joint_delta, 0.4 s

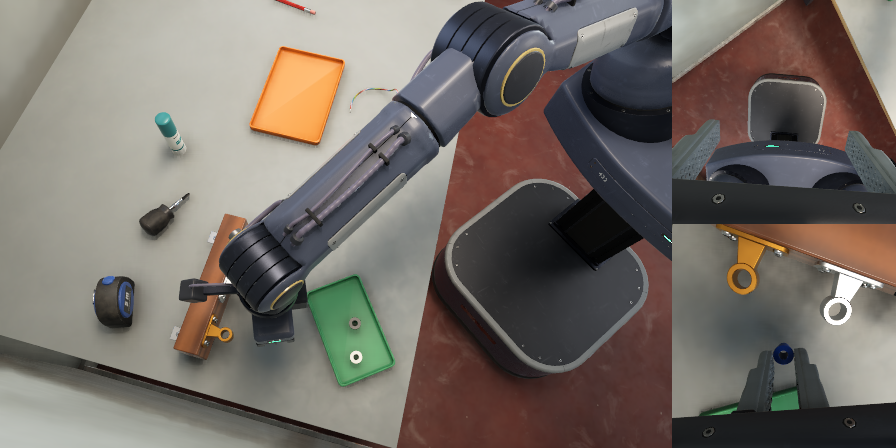R joints 1 78 0 26 -22 74 33, 704 -220 50, 4 -3 -100, -48 -87 1, 17. L joints -45 18 -7 85 -13 90 40, 375 45 390, 0 0 -100, 0 -100 0, 110. Torso joints 536. Camera 731 -62 743, -24 -29 -93, -79 61 2

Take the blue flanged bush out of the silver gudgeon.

R506528492485507486558498 L500499500501500500500500
